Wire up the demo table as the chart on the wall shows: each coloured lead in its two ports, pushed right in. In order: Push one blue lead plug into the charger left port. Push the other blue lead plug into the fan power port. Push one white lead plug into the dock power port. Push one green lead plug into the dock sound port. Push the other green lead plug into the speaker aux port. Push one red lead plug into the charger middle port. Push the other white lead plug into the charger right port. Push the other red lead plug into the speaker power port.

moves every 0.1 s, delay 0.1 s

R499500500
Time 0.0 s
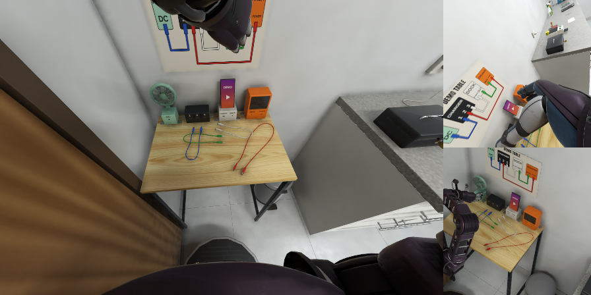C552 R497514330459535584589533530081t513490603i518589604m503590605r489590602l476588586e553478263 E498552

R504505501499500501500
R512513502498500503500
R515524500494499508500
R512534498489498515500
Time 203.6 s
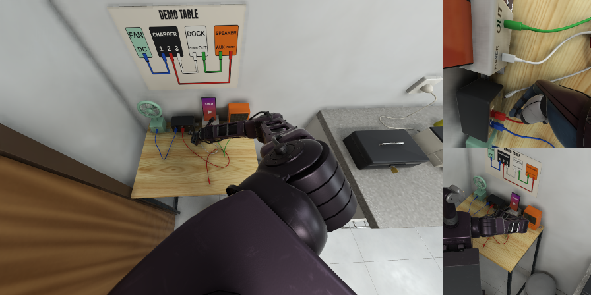C560 R458665368415521548522597495000t507540601i516534600m505537557r492535551l482533547e540596325 E458560

R498496499505493471500t505487502m500500504r500500502l500500501
R498497500505491471500t501495501i499506501
R497497500506490472500l500500501
R497498500507489472500r500500501l500500501
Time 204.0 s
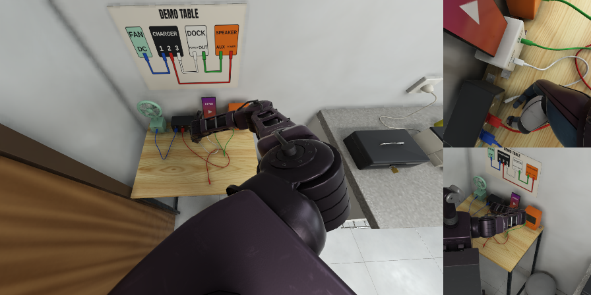C560 R458664368427555541563577510010t512524604i513555605m505537562r492535554l482533548e529589331 E458560

R497499501508488473500l500500501
R497499502509487474500r500499501l500500501
R497500501510486474500
R497501501510486475500e468495496
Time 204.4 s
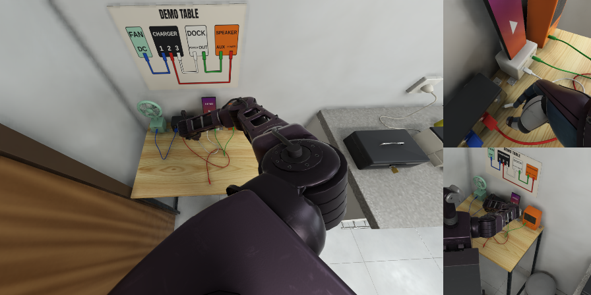C560 R458664369443573537582549529010t512523605i513555605m505537562r492534555l482533549e520587331 E458560

R497501501511485477500e466491497
R497501502511485478500e467490496
R498502503511485481500e471493495
R499503504509487485500
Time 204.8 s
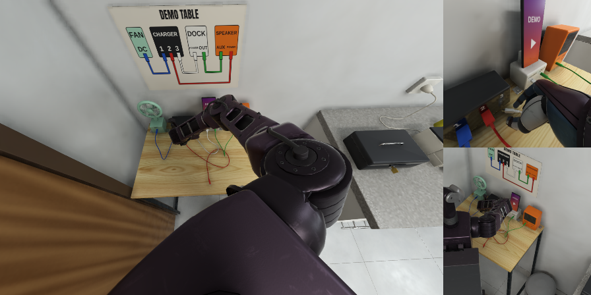C560 R458666370461584538583514553010t512523605i513555605m505537562r492534555l482533549e506584330 E458560

R499505505506489491500
R500507504503492496500
R500505502501495499500
hold
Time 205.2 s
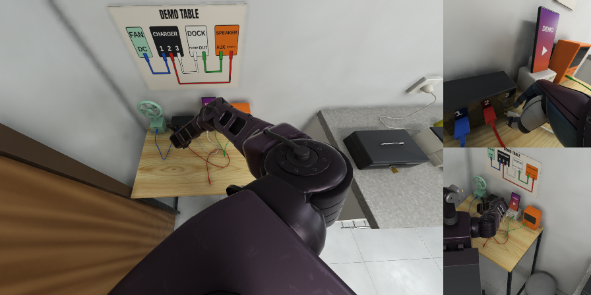C560 R458669372465585539575500566010t512523605i513555605m505537562r492534555l482533549e501585327 E458560

hold
hold
R504502500501496500500
R507504501501493501500
R505505500500494501500
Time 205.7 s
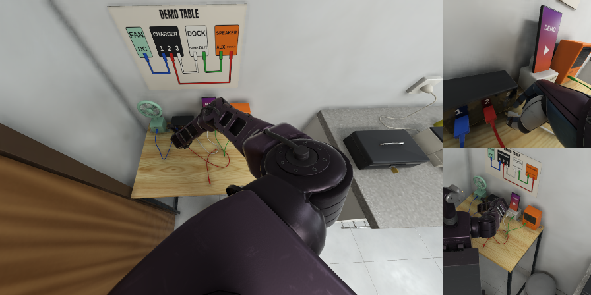C560 R458669373464585539573499568010t512523605i513555605m505537562r492534555l482533549e502586328 E458560

R502506500
R500507499
R499506499
R500504499
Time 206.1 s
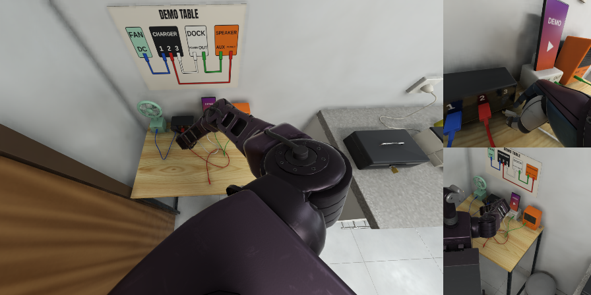C560 R459673373462585537569500572010t512523605i513555605m505537562r492534555l482533549e503587327 E458560

R500502499
R500501499
R500500498t501501500
hold
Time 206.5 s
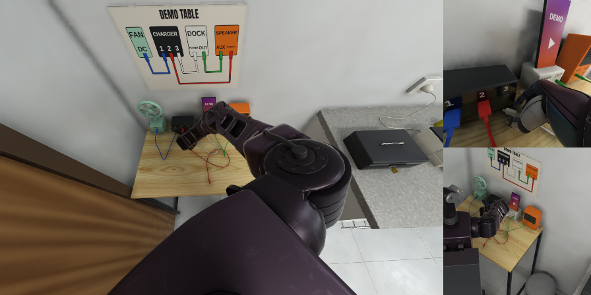C560 R459674373462585537570500572010t512523605i513555605m505537562r492534555l482533549e502588327 E458560

hold
Rt500505500i500496500
hold
Rt499505500i500495500
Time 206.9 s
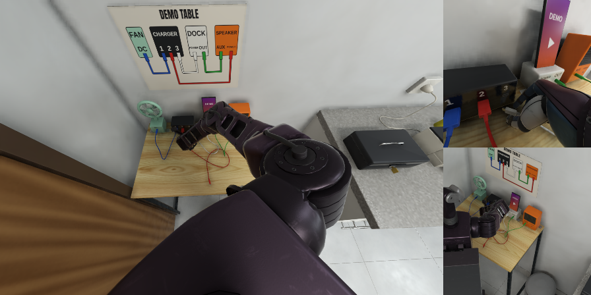C560 R459674373462585537570500572007t513526605i513553605m505537562r492534555l482533549e503588327 E458560

R500499499t499505500i500495500
Rt499505500i500495500
Rt500505500i501494500
Rt500501500
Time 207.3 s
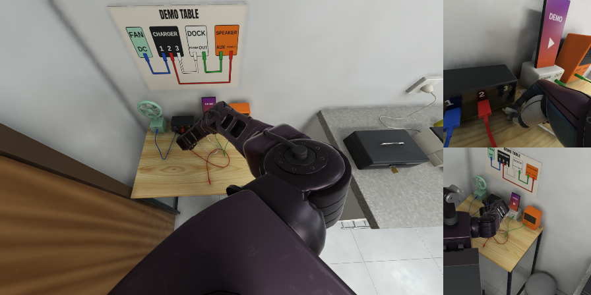C560 R459674373462585537570500572000t513531605i513548606m505537562r492534555l482533549e503588327 E458560

Rt500508497i501492497
Rt501515494i502486494m500500497r500500498l501500498
Rt501513495i502490495
Rt501509497i502492497r500500497
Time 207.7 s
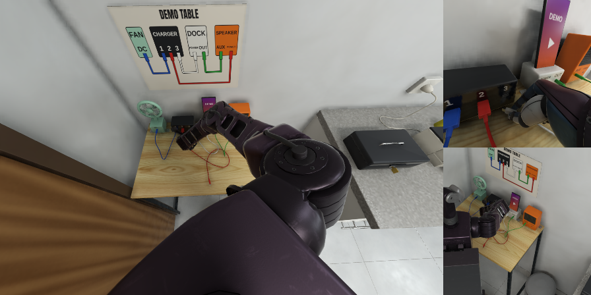C560 R459674373462585537570500572000t513532605i513546606m505537561r492534554l482533549e503588327 E458560

Rm500500497l500500498
Ri501491497r500500498
Rm500500497r500500498l500500498
hold
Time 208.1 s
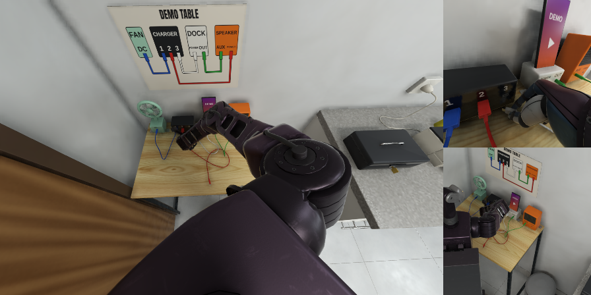C560 R459674373462585537570500572000t513532604i513547606m505537557r492534551l482533546e503588327 E458560

Rt501508497m500500498r500500498l500501498
hold
Rm500500498r500501498l500501498
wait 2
R501493491500502500500
R502487482500505500500m500500499r499501499
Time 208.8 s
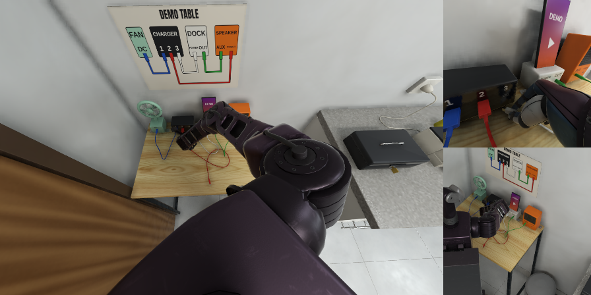C560 R459673373462585537570500572000t513532604i513547606m506537554r492534548l482535543e503587327 E458560

R501484478499512502500i502490496
R501485479496519505500t501511496i502488495e493488504
R500487484493521509500t502513495i503487494r500501499e495485506
R499491490490521514500t502516494i502486494e504488508
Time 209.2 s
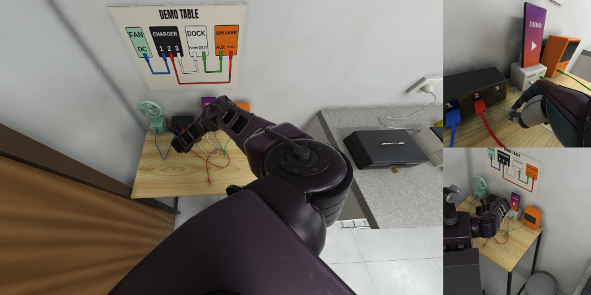C560 R460667365465584541582507556000t513532604i514546605m506537553r491535548l482535543e502582330 E458560

R500494494490520517500t503517493i503484493
R501496496490518519500t502515494i502486494l500501500
R501497497491516521500t502509497i502491497m500501499
R500498498492515522500
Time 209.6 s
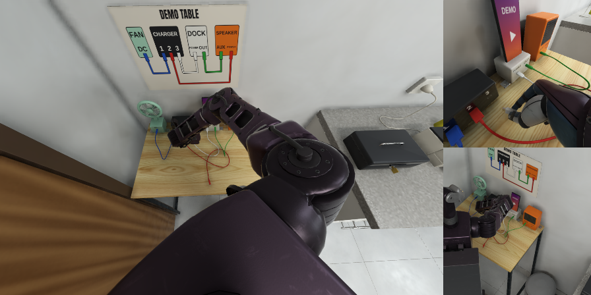C560 R460665362457581540589532531000t513532604i513546605m506537553r492536547l482535543e507580333 E458560

R500499498493514523500t502508498i501492497
R500499499495513524500i501491497
R500499500496512525500
R500501500496511526500t502509497
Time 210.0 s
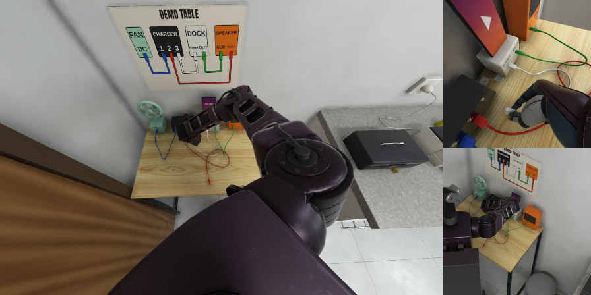C560 R459664362440567544577563508000t513532604i514547605m506538552r492536547l482535543e518580335 E458560

R500502501497509527500t502511496i502488496
R500502502498507527500t502513495i502486494
R500502503499504524500t502515494i502484493
R499503503500501523500t503516493i503483492e524519487
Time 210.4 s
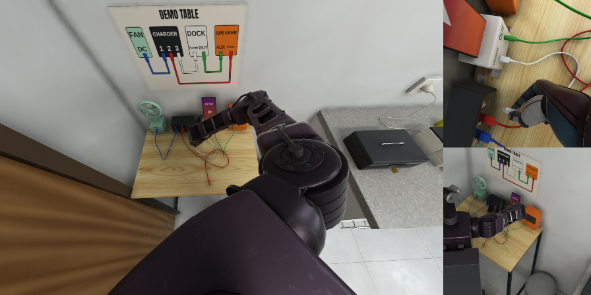C560 R458664364425543551547588495000t513532604i514547606m506538552r492536547l482536543e530585334 E458560

R498504503500500521500t503519492i503482491e525530477
R499505506500500520500t502519492i504481491e523537470
R502506509500500518500e514531473
R502506511501500514500
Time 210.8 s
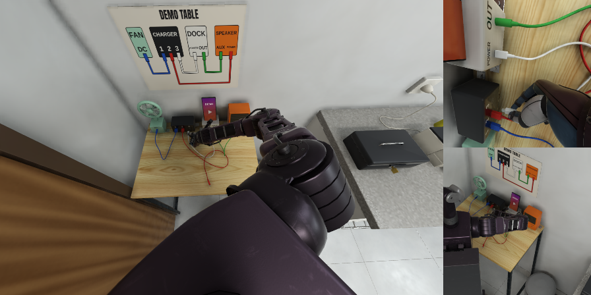C560 R457665367416516552514599493000t512533604i514546605m506538552r492536547l482536543e540598323 E458560

R500506510501500509500
R499503505
R499501501t503514495i503486494
Rt502508497i502491497
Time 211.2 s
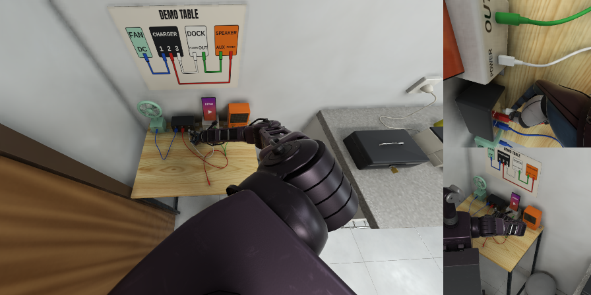C560 R458667370415506552503600494000t512533604i514546605m506538552r492536547l482536543e539601321 E458560

hold
hold
hold
R500501499497502502500t502508498i500492497
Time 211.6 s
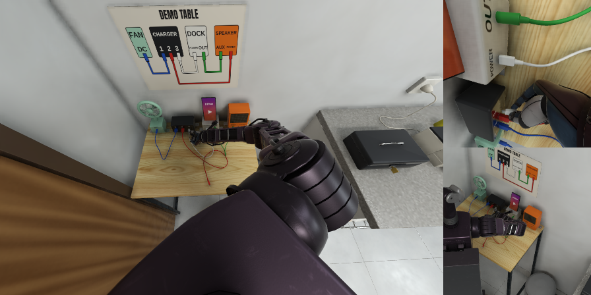C560 R458667370415506552503600494000t512532604i515547606m506538552r492536547l482536543e539601321 E458560

R500503500494503505500t502507498i500493497m500499501l500499500
R499502501494502504500i500494498m500499502r500500501l500499501
R499501500496501503500t502506498
Rm500500502r500499502
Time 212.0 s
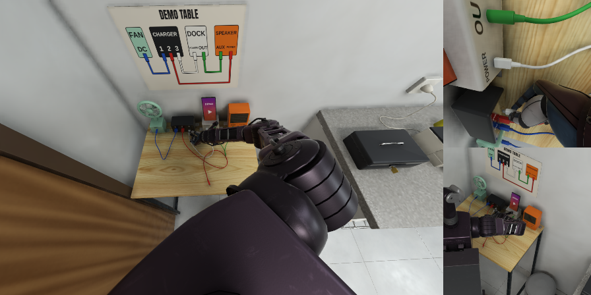C560 R457668371416505554498599487000t512532604i514547605m506537554r492536547l481535543e538600322 E458560

R500500499i501494498m500500502l501500501
Rt501505499r500499502
Rl501499501
Rm500500501l500499501
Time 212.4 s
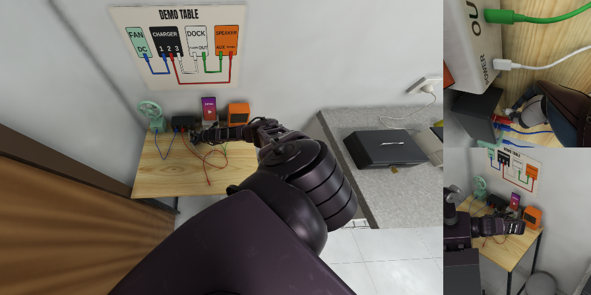C560 R458668371416505554497599486000t512532604i514547605m506537555r492535549l482534544e537600322 E458560

Ri501495499
Rl500500501
hold
hold
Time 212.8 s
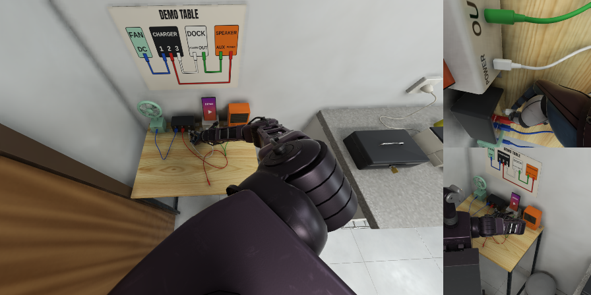C560 R458668371416505554497599486000t511532604i514547606m506537556r492535550l482534545e537600322 E458560

hold
hold
hold
hold
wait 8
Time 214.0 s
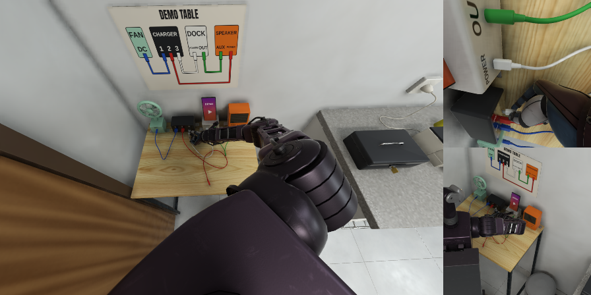C560 R458668371416505554497599486000t511532604i514547606m506537556r492535550l482534546e537600322 E458560

hold
hold
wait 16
R499499500496502501500
R499498501492503501500t502507498i501493497
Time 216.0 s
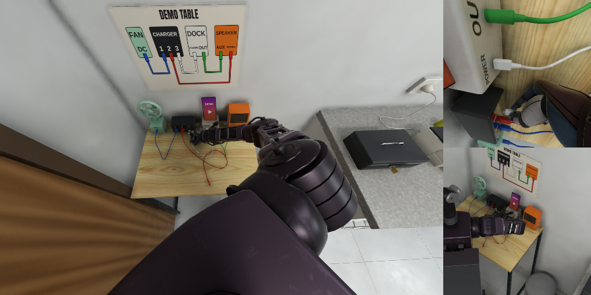C560 R458668371416506555496599483000t511532604i514547606m506537556r492535550l482534546e537599323 E458560

R500498501492502501500
R501499501494501501500i501492497
R501499500497501500500i501493498l500500499
hold
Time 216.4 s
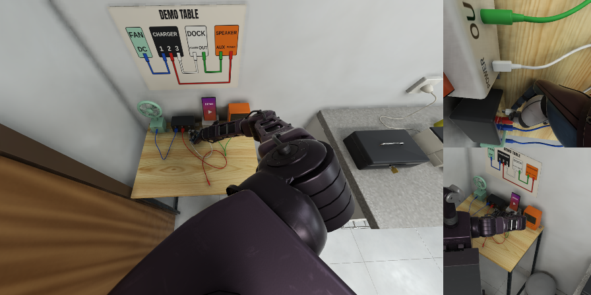C560 R458668372418510556494597475000t512532604i514547606m506537556r492535550l482534546e536595326 E458560

hold
hold
R499500500
R499500501
R499499502
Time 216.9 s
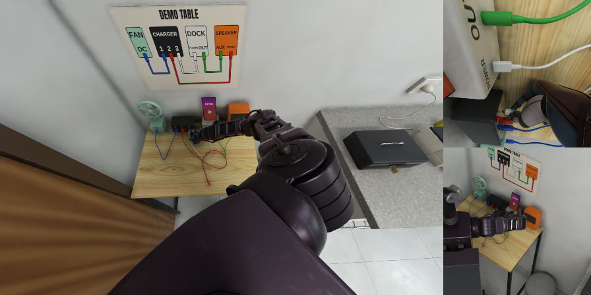C560 R458668372418510556494597475000t512532604i514547606m506537556r492535550l482534545e535595326 E458560

R500499502
R500499502
R500498502t502508498i501491497m500500499r500501499
R499498502t502509497i501490496m500500498l500501499
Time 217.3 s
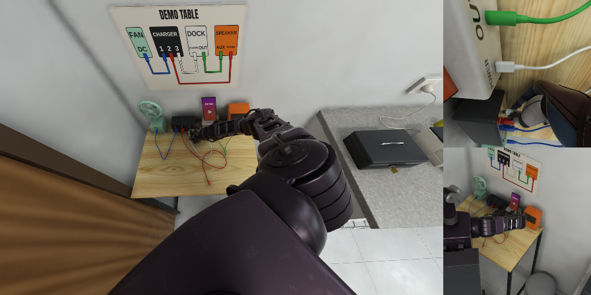C560 R458668373418510556495597475000t511532604i514547606m506537556r492535550l482534545e535594327 E458560

Rt502510497i501489496r500501498
Rt503511496i502488495m500500498
Rt503512496i502486495r500500498l500501499
Rt504515494i503484493
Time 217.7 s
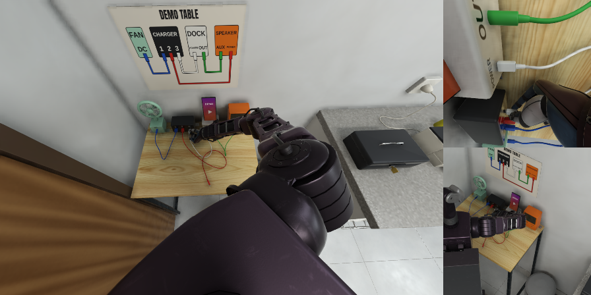C560 R458667373418510556494597475000t510533604i513547606m506537554r492536548l481535544e534594327 E458560

R499499502t504517493i503481492m500500499
R499499503i504481492r500501499
R499498504t504517493
hold
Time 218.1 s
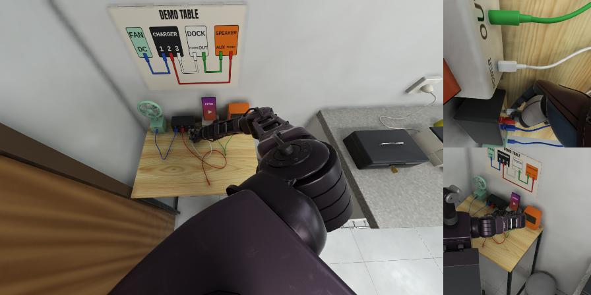C560 R458667374418510556495597475000t510534604i513548606m506537553r492536547l481535543e534594328 E458560

hold
hold
R499498504t506520491i505476488
R499498506t506521490
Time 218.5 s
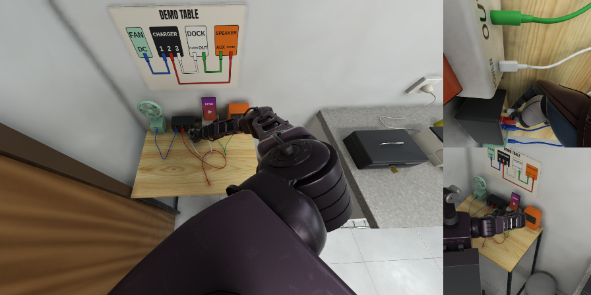C560 R458667374418510556495597475000t509534603i513548606m506537553r492537547l481535543e534593328 E458560

R499497506t506521490i505475487
R499497506
hold
hold
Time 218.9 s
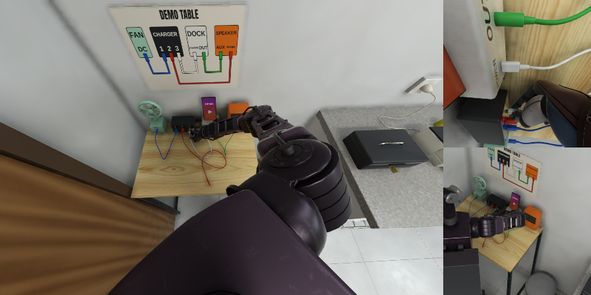C560 R458667375418510556495597474000t508536603i513548606m506537553r492537547l481535543e533593329 E458560

hold
R498497506t508523489i506470484
R498496507t508524488i506469483
R498495507t509524488
